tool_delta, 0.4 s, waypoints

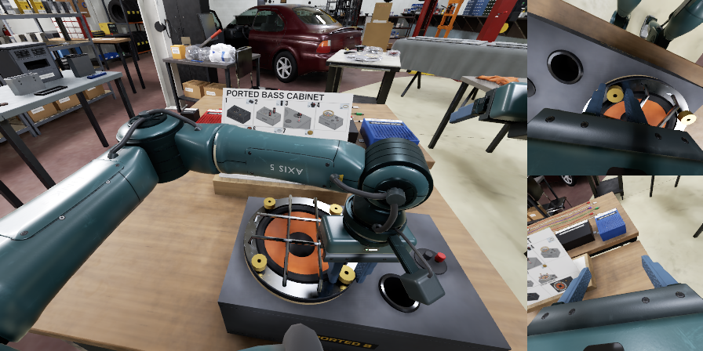R 421 166 382, 24 56 79, 95 2 -31, 90. L 137 346 181, 0 100 0, -100 0 1, 33. Base. Head 9 38. Camera 543, 0 61 79, 100 0 0

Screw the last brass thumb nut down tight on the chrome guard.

L500500500500500502481
